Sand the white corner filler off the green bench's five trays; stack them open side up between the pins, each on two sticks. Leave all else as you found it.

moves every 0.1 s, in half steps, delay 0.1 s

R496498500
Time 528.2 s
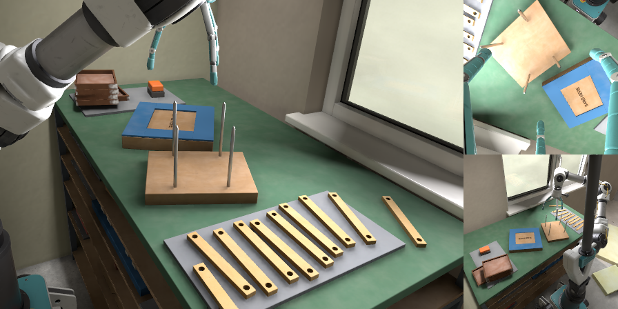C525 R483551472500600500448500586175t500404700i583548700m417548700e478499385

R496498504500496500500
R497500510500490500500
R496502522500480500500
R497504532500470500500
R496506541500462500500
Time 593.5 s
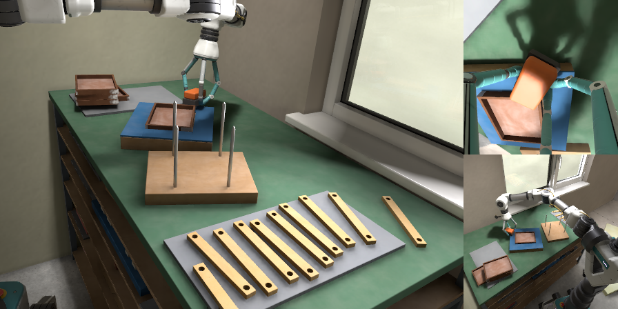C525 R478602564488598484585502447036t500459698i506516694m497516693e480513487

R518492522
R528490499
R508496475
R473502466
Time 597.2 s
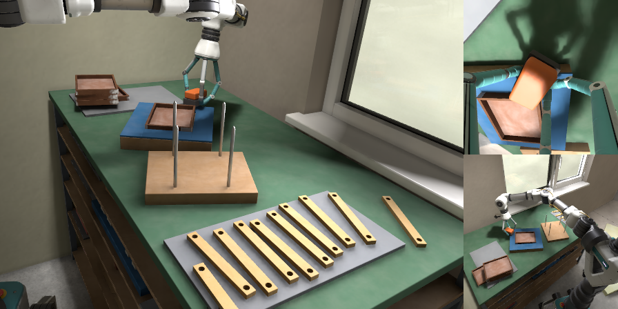C525 R480602563487598484584502446036t500459698i505516693m496516693e480513487

R506494524i487481492m503478496
R527490512
R523492488
R491498471i490480493m506477495
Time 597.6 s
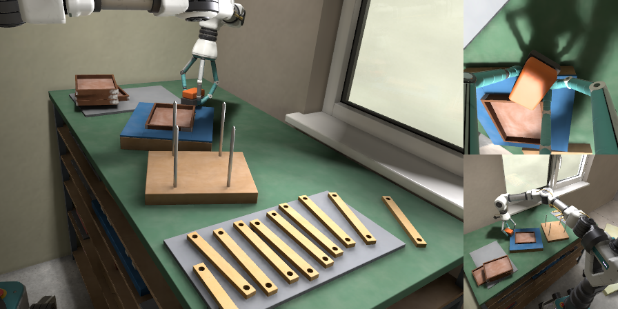C525 R479602566487598484584502446036t500459698i504516693m495516693e479513489

R464502475i491481494m510481494
R458500506
R462498527500498498500i488482493m506481495
R448492525510490495500
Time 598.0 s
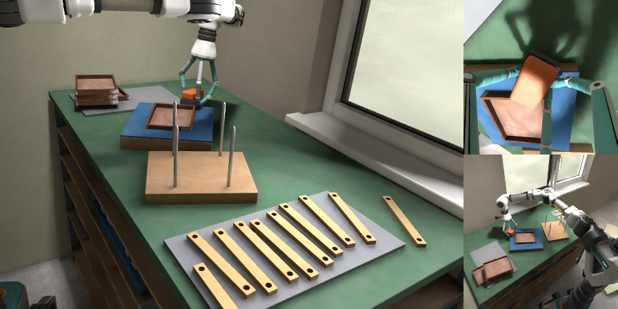C525 R477603563488598484584502446037t500460698i506516694m497516693e480513486

R428490508521480490500
R421490491525478488500
R432488484521482490500
R455492490514488495500
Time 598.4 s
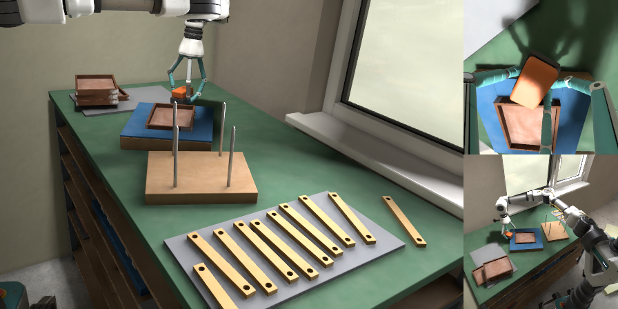C525 R468602567493599491589502454037t500460698i506516694m497516693e481513485

hold
R492496497
hold
hold
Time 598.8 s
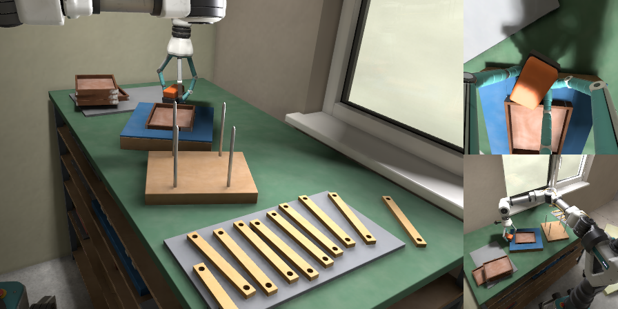C525 R463601566496600497591502458037t500460698i506516694m497516693e482514481

R524496500492508505500e494492519
R553498503483516508500e485488535
R575498507477522510500
R579500505477524512500i488481492m507479494
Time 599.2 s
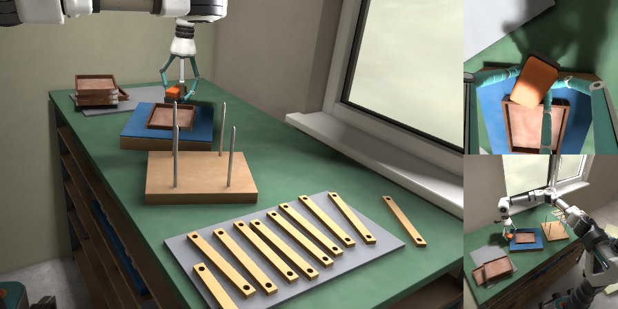C525 R466601566494600493589503455037t500460698i506516694m497516693e482513483

R561498488485518507500
R535496469
R495498462
R466502475500500500500
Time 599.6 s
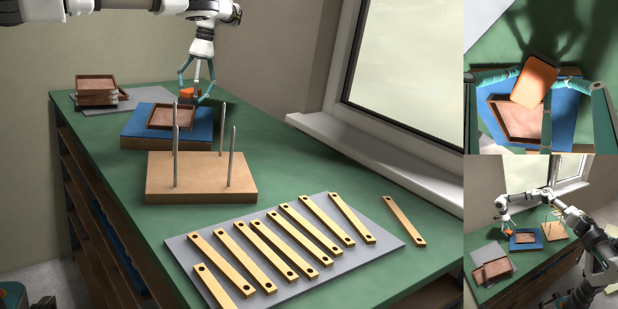C525 R476602565487598484584502446037t500460698i506516694m497516693e480512488

R476500502
R504496518i485482491m503480495
R523490510
R521492490i487481492m506479494
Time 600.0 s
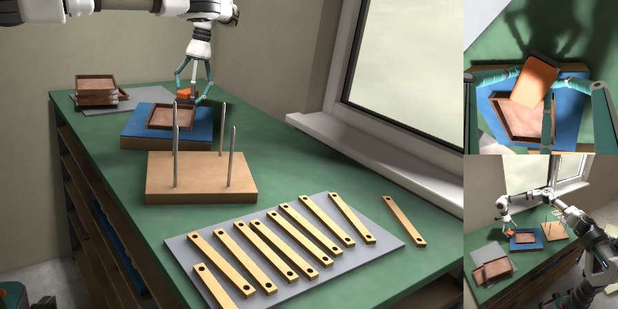C525 R474602564487598483584502446037t500460698i506516694m496516693e480513487

R496498476
R476504476
R476502502
R486498523500498498500
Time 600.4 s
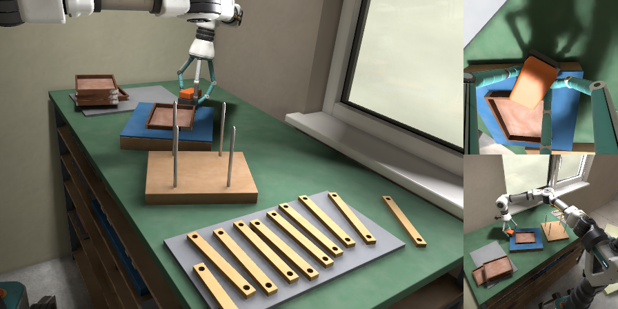C525 R475602563487598484584502446036t500459698i506516693m497516693e481513486

R468492523509490493500
R441490509521480490500
R425488493525476488500
R432488486523480490500
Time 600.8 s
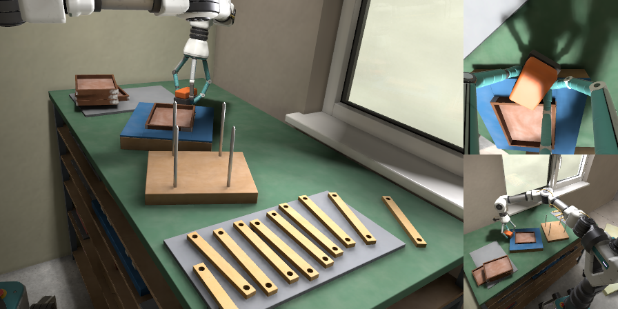C525 R471602566491599487586502450037t500460698i505516693m496516693e480513487

R457492490
R477496494506494497500
R492496497
hold
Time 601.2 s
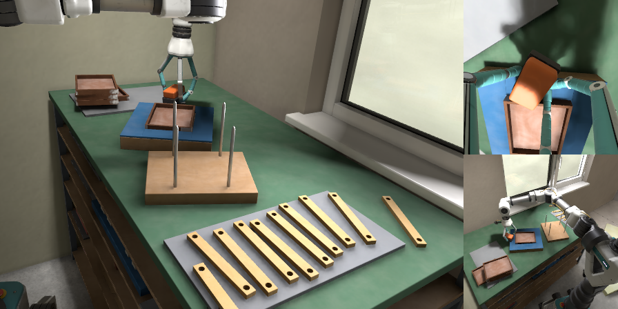C525 R463602566496600496591502458037t500460698i504516693m496516693e482513481

hold
R496496500500494502500
R494496503500486502500
R493496509500474502500
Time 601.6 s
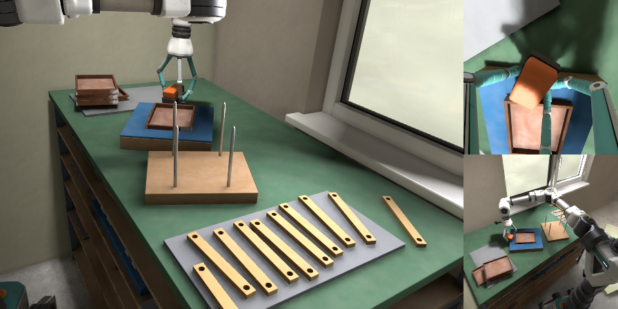C525 R462601566496600496591502460037t500460698i504516693m496516693e483513481

R491496511500466502500e492492523
R489496515500458502500e490488527
R487496515500454502500
R485496517500452502500
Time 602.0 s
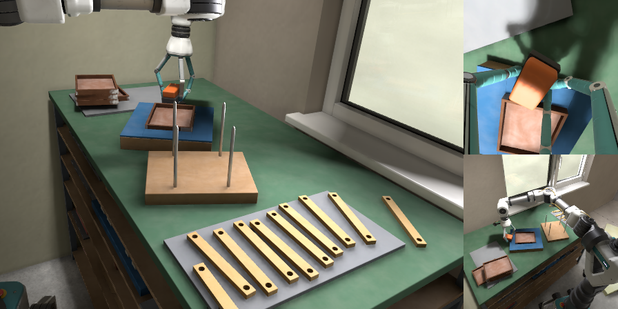C525 R461601568495600495598504478037t500460698i504516693m496516693e481512484

R485496517500452502500
R485496517500452502500
R485496517500452502500
R485496517500452502500
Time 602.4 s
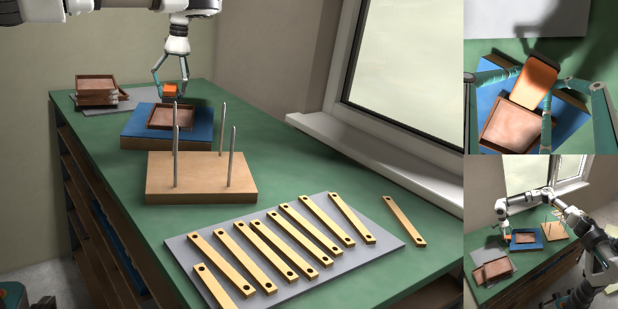C525 R459601571496600494600505506037t500460698i504516693m496516693e479511488

R487498517500452502500
R487496517502454502500
R489496515502458502500
R489496511500466502500
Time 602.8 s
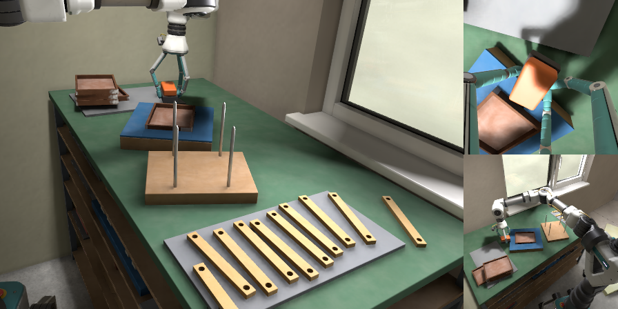C525 R457602574496600493595506532037t500460698i504516693m496516693e477511492

R491496507500474502500
hold
hold
R498496498500498500500
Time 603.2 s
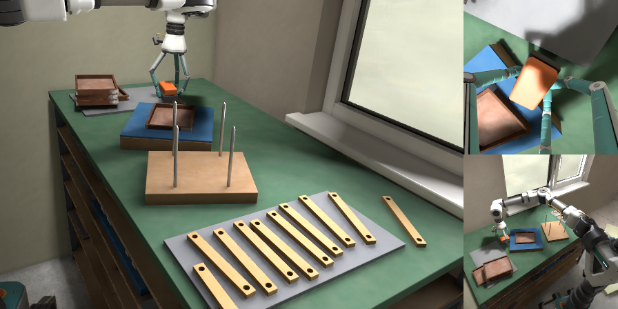C525 R456602576496600493589507545037t500460698i504516693m496516693e476511495

hold
hold
hold
R480498484489492493500
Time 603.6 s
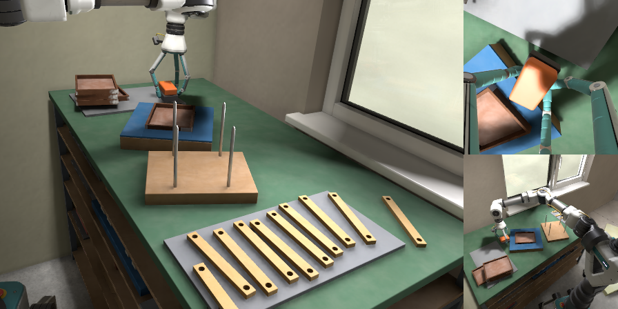C525 R456602576496600493589507546037t500460698i504516693m496516693e476511495

R465498473477482488500
R457500470472480484500m506478495e463486558
R463498471477482486500
R473496462485490491500
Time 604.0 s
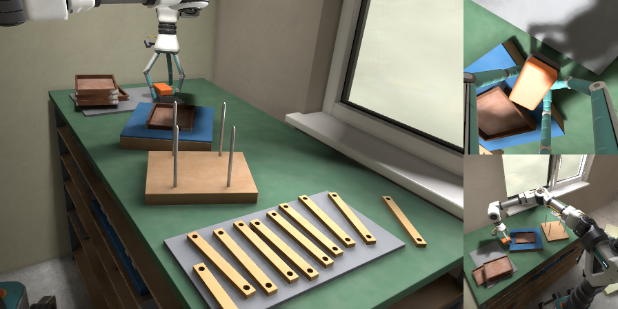C525 R452602572503598482585507552037t500460698i504516693m495516693e473509500

R484496451
R516502456
R544504476502502502500
R551500513511508507500
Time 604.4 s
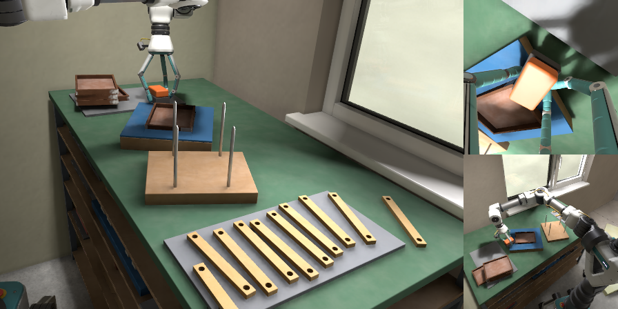C525 R451602566506597478584507555037t500460698i504517693m495516693e473508500

R540496541521516512500
R521488554525518514500
R509488551523516512500
R501490534515510507500
